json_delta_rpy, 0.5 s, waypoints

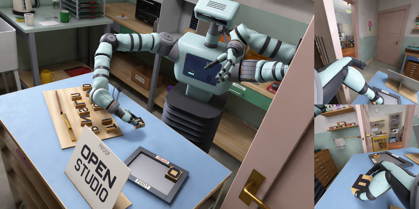R 463 -138 71, -66 46 -60, 58 82 -1, 29, tips 13 10 104, 12 67 105, 6 37 54. L 459 120 412, 52 -51 -69, -76 -64 -10, 81, tips 13 10 103, 18 -89 104, 3 -89 105. Base. Camera 1278 262 771, -78 -31 -55, -45 88 15

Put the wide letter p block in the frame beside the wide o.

{"right": {"position": {"x": 48.4, "y": 67.5, "z": 0.0}, "rotation": {"roll": 0.4, "pitch": -0.3, "yaw": -21.0}, "grip": 0.18, "thumb": {"thumb_x": 0.9, "thumb_y": 14.3, "thumb_z": -2.0}, "index": {"index_x": 1.4, "index_y": -14.4, "index_z": -2.1}, "middle": {"middle_x": 0.0, "middle_y": 0.5, "middle_z": -0.6}}, "left": {"position": {"x": -0.2, "y": 0.1, "z": 0.1}, "rotation": {"roll": 0.0, "pitch": -0.1, "yaw": 0.0}}}
